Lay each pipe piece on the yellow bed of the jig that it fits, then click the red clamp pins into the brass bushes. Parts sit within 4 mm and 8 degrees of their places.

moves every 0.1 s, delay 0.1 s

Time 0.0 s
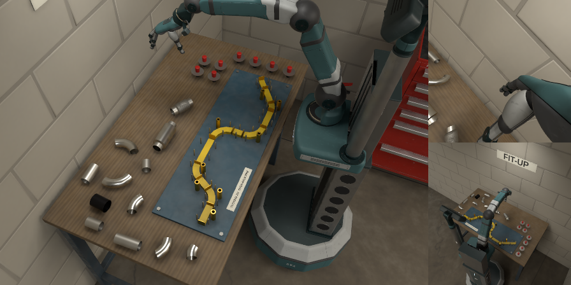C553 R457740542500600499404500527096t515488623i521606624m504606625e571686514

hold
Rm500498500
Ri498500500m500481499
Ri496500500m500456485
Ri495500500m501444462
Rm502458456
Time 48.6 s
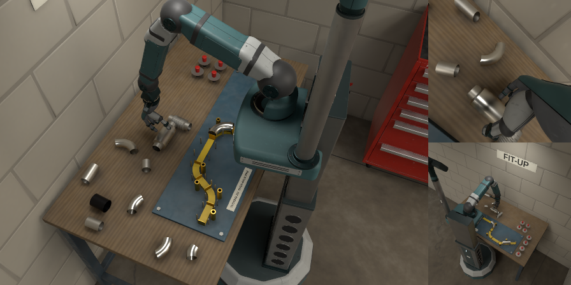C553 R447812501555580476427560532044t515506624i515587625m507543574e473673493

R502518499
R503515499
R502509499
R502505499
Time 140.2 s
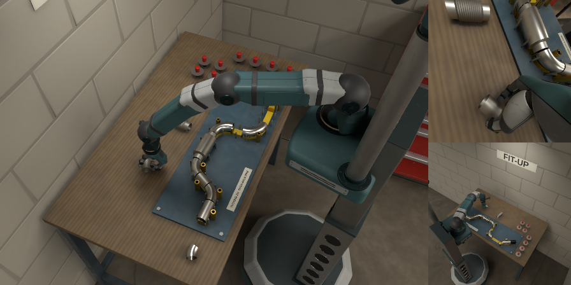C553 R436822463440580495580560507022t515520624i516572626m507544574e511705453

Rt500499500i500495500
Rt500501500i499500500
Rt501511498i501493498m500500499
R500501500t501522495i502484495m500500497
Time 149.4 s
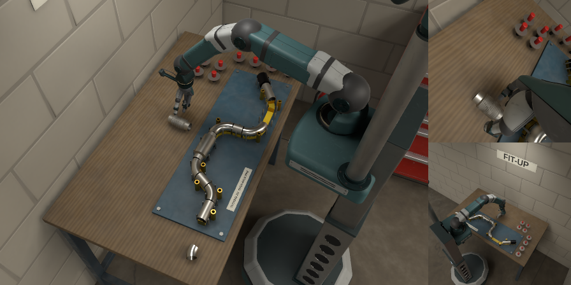C553 R465807522470580448541560569036t515512624i515582625m506544574e526687492

R500524497
R499524499
R499521498
R499517497
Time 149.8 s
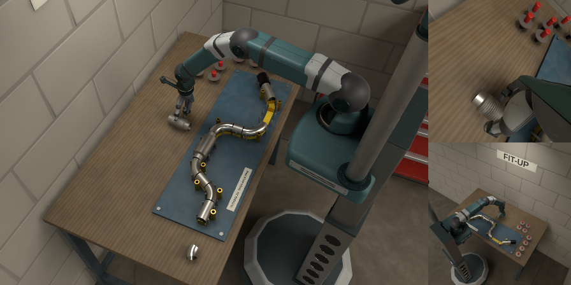C553 R465817521470580448542560568036t515512624i515582625m506544574e525696492

R498511497
R499506498500499501500
hold
R500501500500500500500
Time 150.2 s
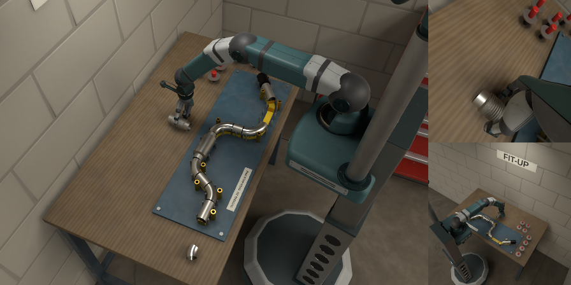C553 R465820521470580448541560569036t515512624i515581625m506544574e525699492

hold
Ri500502500
R500501499t500506500i500495500
R500502499
R500503499i500495500
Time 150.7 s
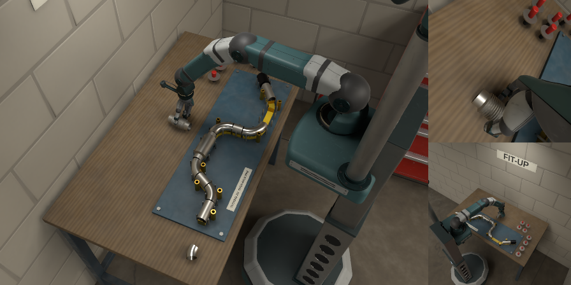C553 R465821521470580448541560569032t515514624i515579625m506544574e525699492

R500503500t500504500i500495500
R500503500
Rt501513498i501487498m500500498
Rt502524495i503479495m500500497
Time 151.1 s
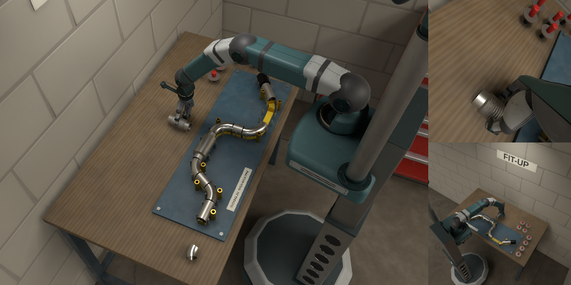C553 R465821521469580448541560569028t515516625i515575625m506544574e525700492

Rt502528493i503476493m500500497
Rt502529493i503475493m500500497
Rm500500497
Rm500500497
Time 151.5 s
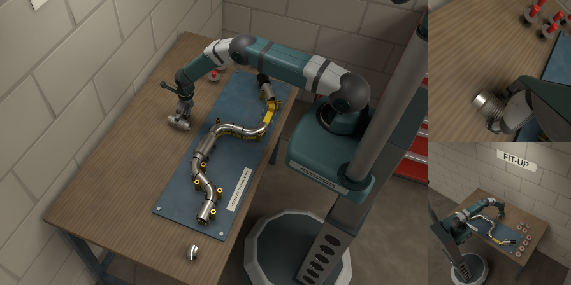C553 R465821521469580448541560569026t515517624i515573625m506544570e525700492

R500498499t503528493m500500497
R500493499
R500481500m500500497
R501468501
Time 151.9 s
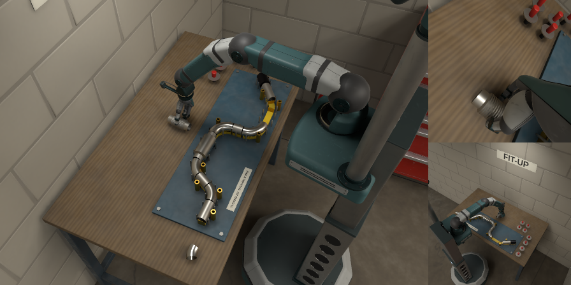C553 R465820520470580448541560569026t515518624i514574625m506544567e525697491

R505458501500497500500t502527493m500500497
R511456501500494500500
R522462502500487500500
R534472503500480500500m500501499
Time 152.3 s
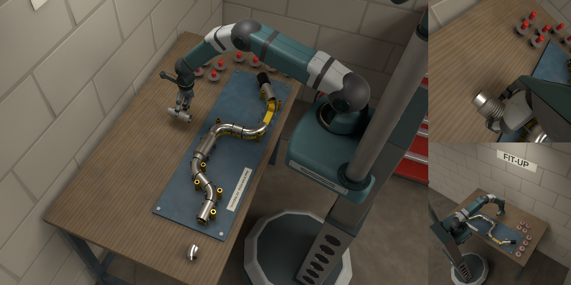C553 R468803521472580447537560571026t515518624i514574625m506544564e528680492

R547483504500473500500
R556492504500467499500
R562498504500464499500
R563500504500463499500
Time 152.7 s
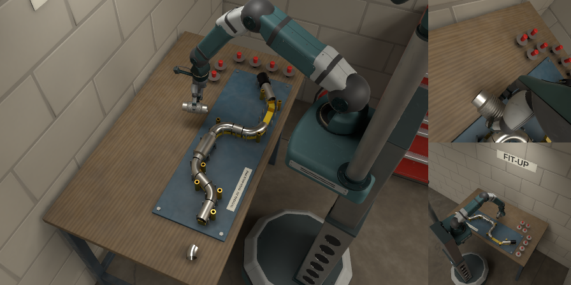C553 R485797522492580441511560579026t515518624i514574625m506545563e534670495

R564500504500463500500
R564500503500464500500
R564500502500464499500
R564499502499464499500
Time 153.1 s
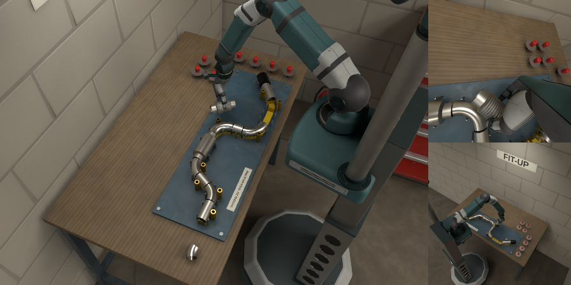C553 R516798524526580446465560572026t515518624i514574625m506545563e546660501

R562499502500466499500
R560500501500468500500
R554501501500472500500
R546503500499476499500
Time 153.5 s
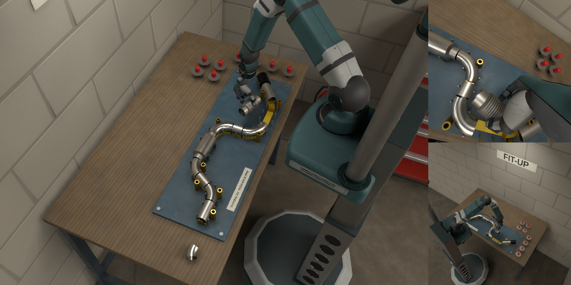C553 R543798525547580464436560549026t515518624i514574625m506545563e557656506

R533507501499483499500
R522511501500488500500
R513513500500493500500
R506512500
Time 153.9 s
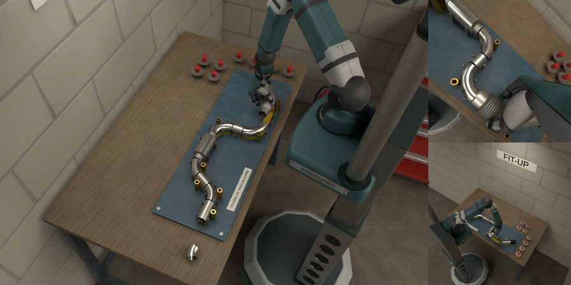C553 R556801526555580475427560533026t515518624i514574625m506545563e562658510

R502508500
R500504500
hold
Rt501527493i504474493
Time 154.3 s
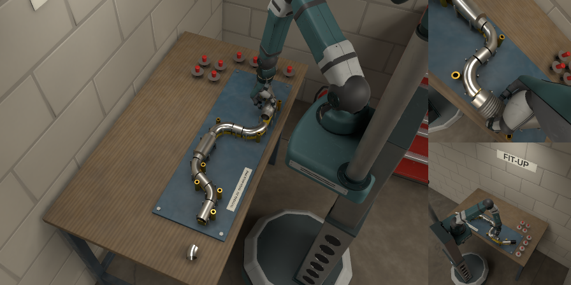C553 R557804526555580476427560532026t515518624i514574625m506545563e561660511

R500500500
hold
hold
hold
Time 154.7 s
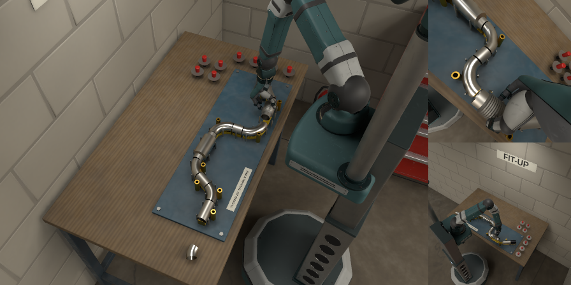C553 R557804526555580476427560532026t514518624i515574625m506545563e561660512

R500501500
R500504501
R500510501500501500500
R500515501500502500500
R500517501
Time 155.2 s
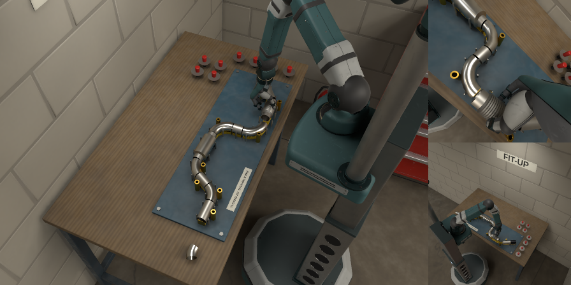C553 R557806526555580476427560533026t514518624i515574625m506545563e561662512

R500517501
R500515500
R500512500
R501508500
